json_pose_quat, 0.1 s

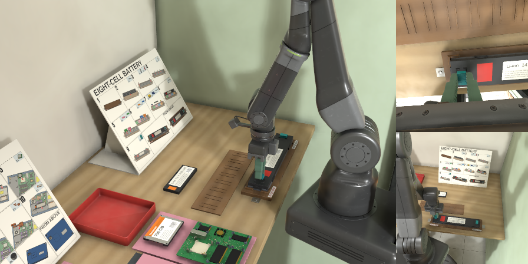R 307 40 63, 0 0 -100, 28 -96 0, 15. Base. Camera -291 1043 842, 56 -67 -49, -77 -64 -1
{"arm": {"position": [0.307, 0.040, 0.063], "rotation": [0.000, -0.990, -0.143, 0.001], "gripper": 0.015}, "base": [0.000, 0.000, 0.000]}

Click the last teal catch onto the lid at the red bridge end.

{"arm": {"position": [0.306, 0.039, 0.062], "gripper": 0.008}}
